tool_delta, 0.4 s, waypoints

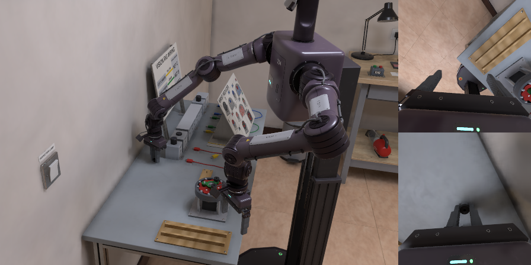R -178 1052 1692, 0 100 0, -73 0 68, 22. L 145 898 1076, 1 100 1, -47 0 88, 109. Base. Camera 1069, 1 47 88, 100 -3 0

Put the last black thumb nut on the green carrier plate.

R514437414500500477478 L500500500
